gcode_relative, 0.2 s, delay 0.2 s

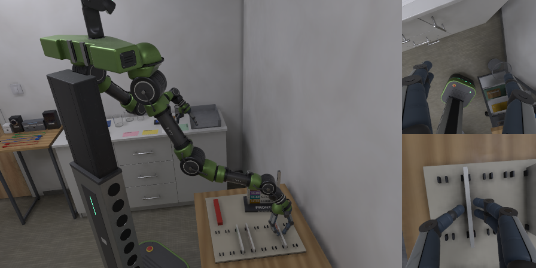R 315 -717 844, -29 -17 -94, -71 70 9, 16, tips 0 -17 145, 12 16 147, -12 16 146. L 714 221 972, 7 0 -100, 39 -92 3, 126, tips 0 75 145, 12 -74 147, -12 -74 147. Base. Camera -591 -1088 1870, 65 59 -47, 64 -76 -6

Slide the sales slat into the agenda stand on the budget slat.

T1 G91 G1 X0.0 Y0.0 Z0.0 A0.0 B0.0 C0.0 S15.7
